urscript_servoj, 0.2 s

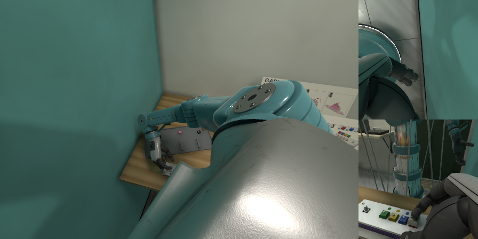R joints 42 36 -67 48 -79 99 90, 277 -312 51, -63 -16 -76, -27 96 3, 14, tips 15 26 125, 18 65 125, 6 44 74. L joints -36 35 -19 98 45 -12 147, 219 241 -22, 80 -56 -23, 21 -11 97, 96, tips 15 12 123, 21 -106 124, 4 -106 125. Torso joints 421. Base. Head -58 48. Camera 75 -65 696, 36 -57 -74, -85 -53 0
servoj([0.7395, 0.6292, -1.1654, 0.8351, -1.3860, 1.7309, 1.5780]) # right
rq_move(219) # right
set_thumb([0.015, 0.026, 0.125]) # right
set_index([0.018, 0.065, 0.125]) # right
set_middle([0.006, 0.044, 0.074]) # right
servoj([-0.6275, 0.6102, -0.3355, 1.7093, 0.7881, -0.2139, 2.5582]) # left
rq_move(0) # left
set_thumb([0.015, 0.012, 0.123]) # left
set_index([0.021, -0.106, 0.124]) # left
set_middle([0.004, -0.106, 0.125]) # left
set_torso([0.421])
set_base([0.000, 0.000, 0.0000])
set_head([-1.0116, 0.8364])

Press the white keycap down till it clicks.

servoj([0.7317, 0.6691, -1.1637, 0.9184, -1.3882, 1.7134, 1.6259]) # right
rq_move(214) # right
set_index([0.015, 0.069, 0.126]) # right
servoj([-0.6309, 0.6093, -0.3312, 1.7147, 0.7854, -0.2176, 2.5591]) # left
set_head([-1.0089, 0.8360])
